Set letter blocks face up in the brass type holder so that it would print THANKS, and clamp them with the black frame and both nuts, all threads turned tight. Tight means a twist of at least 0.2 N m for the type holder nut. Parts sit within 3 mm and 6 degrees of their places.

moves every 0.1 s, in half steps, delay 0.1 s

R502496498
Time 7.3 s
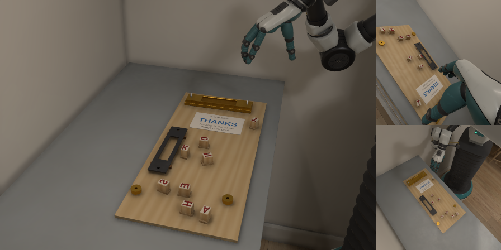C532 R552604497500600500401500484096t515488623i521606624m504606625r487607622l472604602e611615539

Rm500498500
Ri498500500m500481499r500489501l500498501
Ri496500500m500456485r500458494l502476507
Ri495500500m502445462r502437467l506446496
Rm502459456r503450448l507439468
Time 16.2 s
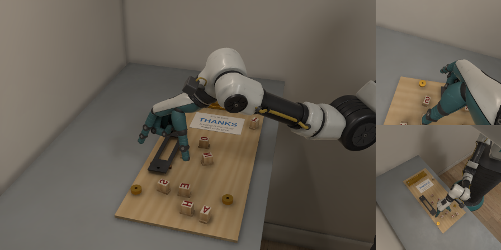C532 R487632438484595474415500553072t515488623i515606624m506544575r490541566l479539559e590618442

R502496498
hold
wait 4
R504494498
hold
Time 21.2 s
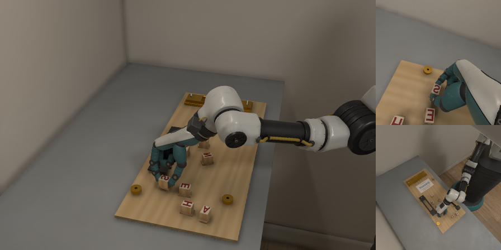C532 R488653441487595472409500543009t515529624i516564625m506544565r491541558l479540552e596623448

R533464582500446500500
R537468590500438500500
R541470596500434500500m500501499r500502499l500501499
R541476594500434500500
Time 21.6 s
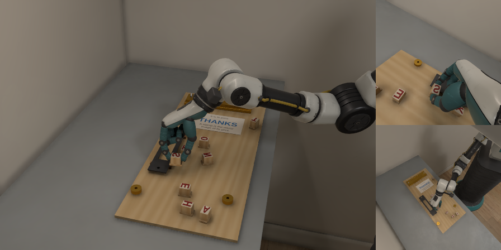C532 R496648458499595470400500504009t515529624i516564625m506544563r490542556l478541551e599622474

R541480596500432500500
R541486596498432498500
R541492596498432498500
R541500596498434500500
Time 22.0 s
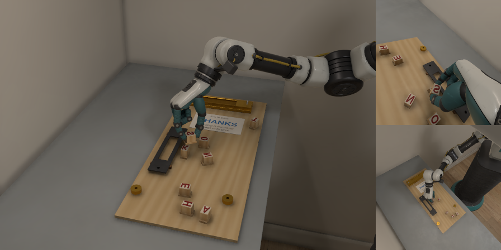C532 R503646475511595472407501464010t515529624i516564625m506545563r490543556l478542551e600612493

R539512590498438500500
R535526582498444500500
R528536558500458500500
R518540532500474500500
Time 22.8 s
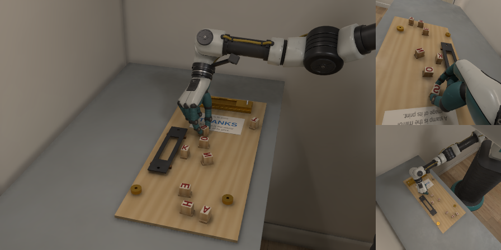C532 R512656496524595479435500424010t515529624i516564625m506545563r490543556l478542551e587598495

hold
R502496498
hold
hold
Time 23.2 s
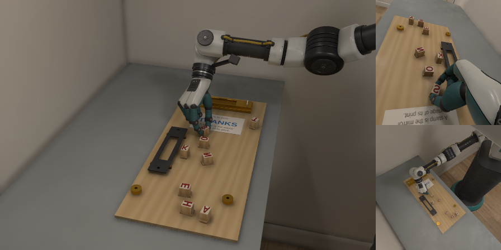C532 R512656496524595479434500425010t515529624i516564625m506545563r490543556l478542551e587598495

Rt501507498i501493498
Rt500501500i500499500
Rt500498500i500502500
Rt500496500i500504500
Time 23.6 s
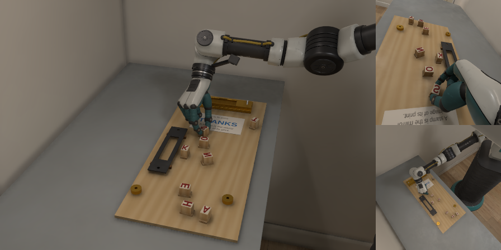C532 R512656496523595479434500425011t515529624i515565625m506545563r490543556l478542551e587598495

Rt500491500i500508500m500500502r500499501l500499501
Ri500508500m500499506r500499502
Rr500498506l500499504
R504496498m500500506r500499504l501497505
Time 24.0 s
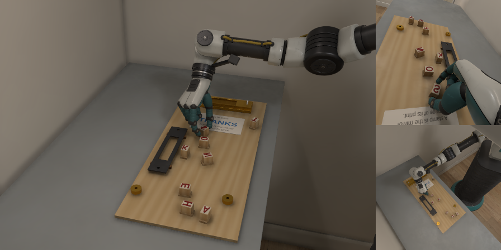C532 R512657496524595479434500425023t515520624i515573625m506544568r490542558l478541552e587598495

Rm500500506l501498506
Rr500498503l500500503
R504492498r500498503l500501503
R504484498m500500501r500499503l501500502
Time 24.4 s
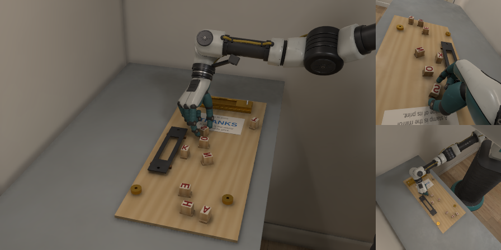C532 R512657496524595479434500425024t515519624i515574625m506543573r490540562l478539557e587598495

R504480500502506500500r500500502l501500501
R504482500500524500500l500500501
R506488502498546500500r500501501
R508490504498568498500r500501501
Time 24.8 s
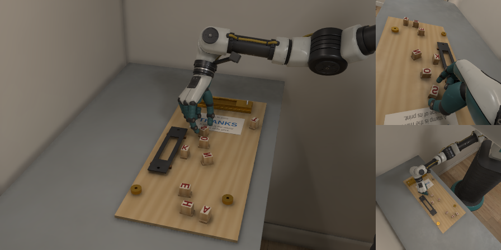C532 R512654496520595476424500436024t515519624i515574625m506543574r490539565l478539559e595601501

R510490502498578498500
R508492498496578500500
R508492496496576500500
R506492496494572500500
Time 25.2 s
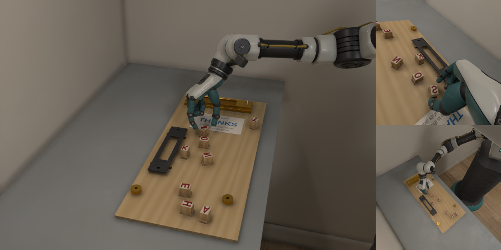C532 R512653497508595468403501477024t515519624i515574625m506543574r490540566l478539560e610603511

R506492496494570502500
R506494496496570502500
R506494496496572500500
R506494496496574500500
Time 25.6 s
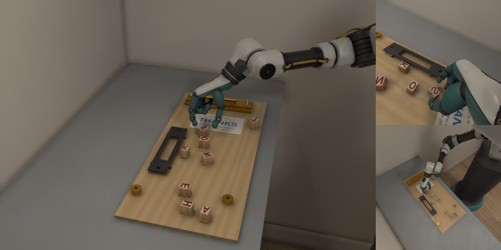C532 R513652496489593466405500531024t515519624i515574625m506543574r490540566l478539560e623606514

R504494496496580502500
R504494496498584502500
R504494496498586502500
R504494494498586502500
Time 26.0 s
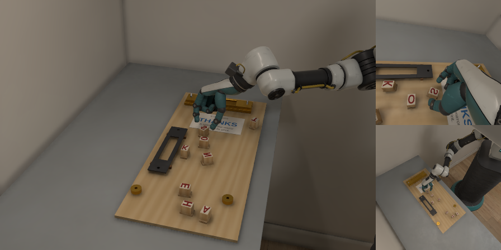C532 R513651496470592475435500576024t515519624i516574625m506543574r490540566l478539560e623619501

R504496494498586502500
R504496492500586502500
R502496492500586502500
R502496490500586502500
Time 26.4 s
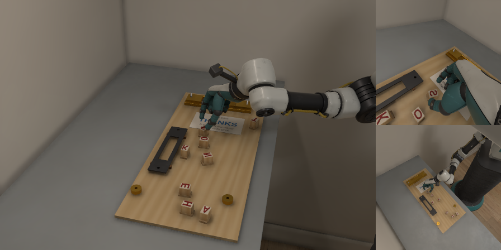C532 R513650496459591496489500599024t515519624i516574625m506543574r490540566l478539560e614628479

R500496490500584502500
R500498490500584500500
R500498490500580500500
R500498492502568500500
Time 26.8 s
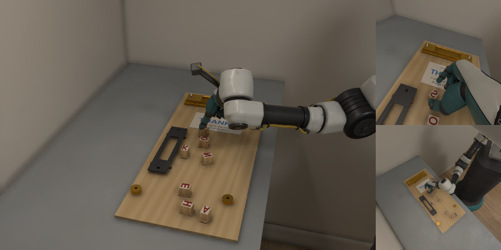C532 R513650496461590519544500590024t515519624i516574625m506543574r490540566l478539560e599624463

R500498494502550502500
R502500496502532500500
R504500496500516500500
hold
